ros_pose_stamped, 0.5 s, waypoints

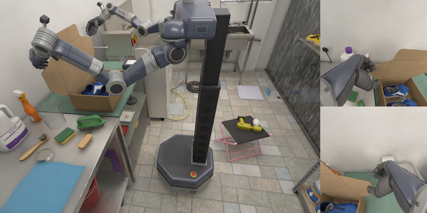R 746 -297 1222, 12 71 -69, 99 -17 0, 32, tips 15 23 125, 21 70 125, 4 71 125, -12 71 122, -28 73 109. L 645 282 1288, 13 -71 -69, -98 -18 0, 32, tips 15 -23 125, 21 -70 125, 4 -70 125, -12 -71 122, -27 -73 109. Base. Camera 12 962 1616, 15 -76 -64, -99 -15 -5
right_pose: {position: {x: 0.7456, y: -0.2970, z: 1.2224}, orientation: {x: -0.704, y: -0.593, z: -0.300, w: 0.251}}
right_gripper: {position: 0.0321}
right_thumb: {thumb_x: 0.0153, thumb_y: 0.0233, thumb_z: 0.1245}
right_index: {index_x: 0.0209, index_y: 0.0700, index_z: 0.1254}
right_middle: {middle_x: 0.0040, middle_y: 0.0707, middle_z: 0.1250}
right_ring: {ring_x: -0.0124, ring_y: 0.0709, ring_z: 0.1215}
right_little: {little_x: -0.0277, little_y: 0.0729, little_z: 0.1091}
left_pose: {position: {x: 0.6449, y: 0.2821, z: 1.2878}, orientation: {x: 0.706, y: -0.590, z: 0.301, w: 0.252}}
left_gripper: {position: 0.0322}
left_thumb: {thumb_x: 0.0153, thumb_y: -0.0230, thumb_z: 0.1247}
left_index: {index_x: 0.0209, index_y: -0.0700, index_z: 0.1255}
left_middle: {middle_x: 0.0042, middle_y: -0.0705, middle_z: 0.1255}
left_ring: {ring_x: -0.0123, ring_y: -0.0706, ring_z: 0.1216}
left_little: {little_x: -0.0274, little_y: -0.0729, little_z: 0.1094}
base: {forward: 0.0000, left: 0.0000, turn_left: 0.000}

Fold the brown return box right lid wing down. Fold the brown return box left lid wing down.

right_pose: {position: {x: 0.7497, y: -0.2770, z: 1.2026}, orientation: {x: -0.704, y: -0.593, z: -0.300, w: 0.251}}
right_gripper: {position: 0.0230}
right_thumb: {thumb_x: 0.0153, thumb_y: 0.0283, thumb_z: 0.1245}
right_index: {index_x: 0.0209, index_y: 0.0650, index_z: 0.1254}
right_middle: {middle_x: 0.0040, middle_y: 0.0667, middle_z: 0.1250}
right_ring: {ring_x: -0.0124, ring_y: 0.0659, ring_z: 0.1216}
right_little: {little_x: -0.0277, little_y: 0.0680, little_z: 0.1091}
left_pose: {position: {x: 0.7285, y: 0.2869, z: 1.2317}, orientation: {x: 0.706, y: -0.590, z: 0.301, w: 0.251}}
left_thumb: {thumb_x: 0.0154, thumb_y: -0.0230, thumb_z: 0.1248}
left_index: {index_x: 0.0209, index_y: -0.0708, index_z: 0.1250}
left_middle: {middle_x: 0.0043, middle_y: -0.0702, middle_z: 0.1253}
left_ring: {ring_x: -0.0124, ring_y: -0.0713, ring_z: 0.1216}
left_little: {little_x: -0.0273, little_y: -0.0728, little_z: 0.1094}
base: {forward: 0.0001, left: -0.0001, turn_left: 0.000}
